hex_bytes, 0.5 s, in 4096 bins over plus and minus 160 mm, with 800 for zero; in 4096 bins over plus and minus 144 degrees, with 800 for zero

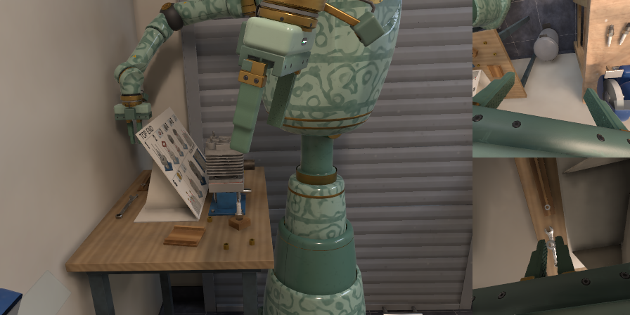R -349 297 1161, -1 100 -1, 100 1 0, 15. L 25 98 420, -24 96 11, -41 0 -91, 110. Base. Camera 485, -1 31 95, 100 4 0

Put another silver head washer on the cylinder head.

56E9332DD7FC8047F2E93800800800800800800000800800800
